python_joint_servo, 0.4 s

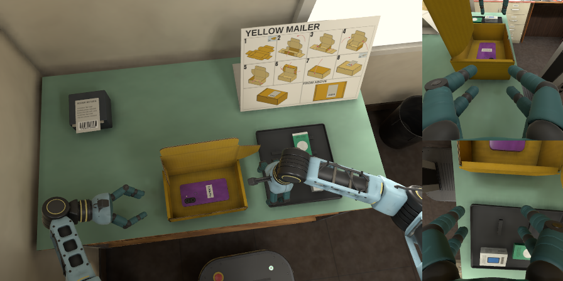R joints 43 28 -66 105 51 -94 62, 404 -58 105, 1 7 -100, 100 5 1, 81, tips 18 -48 131, 19 49 131, -19 49 131, -19 -49 132. L joints 11 38 4 58 98 -105 -21, 406 330 100, 0 -92 -40, -100 0 0, 44, tips 19 30 131, 19 -30 131, -19 -30 131, -19 30 131. Torso joints 794. Base. Camera 237 163 1104, 31 -7 -95, -17 -99 1
right.servo_j([0.744, 0.483, -1.146, 1.825, 0.889, -1.634, 1.080])
right.gripper.move(0.081)
right.move_thumb(0.018, -0.048, 0.131)
right.move_index(0.019, 0.049, 0.131)
right.move_middle(-0.019, 0.049, 0.131)
right.move_ring(-0.019, -0.049, 0.132)
left.servo_j([0.199, 0.657, 0.066, 1.011, 1.710, -1.826, -0.364])
left.gripper.move(0.044)
left.move_thumb(0.019, 0.030, 0.131)
left.move_index(0.019, -0.030, 0.131)
left.move_middle(-0.019, -0.030, 0.131)
left.move_ring(-0.019, 0.030, 0.131)
torso.move(0.794)
base.move(0.000, 0.000, 0.000)

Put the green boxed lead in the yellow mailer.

right.servo_j([0.794, 0.619, -1.159, 1.787, 0.958, -1.576, 0.635])
right.move_thumb(0.018, -0.049, 0.132)
right.move_index(0.019, 0.049, 0.132)
right.move_ring(-0.019, -0.049, 0.131)
left.servo_j([0.198, 0.658, 0.066, 1.012, 1.709, -1.825, -0.364])
left.move_ring(-0.019, 0.031, 0.131)
